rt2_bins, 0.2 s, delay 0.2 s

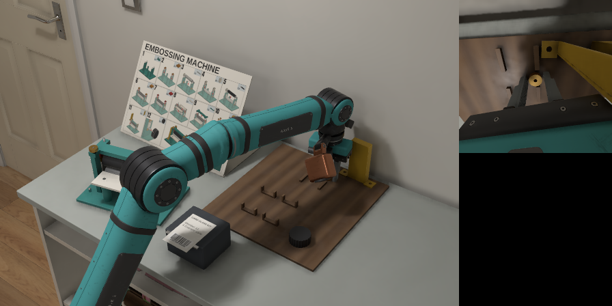R 769 -511 24, 0 0 -100, -20 -98 0, 32. Base. Camera -660 -690 1117, 77 26 -58, 29 -96 -3

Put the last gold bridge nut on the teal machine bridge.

0 128 128 134 128 128 130 255 128 128 128
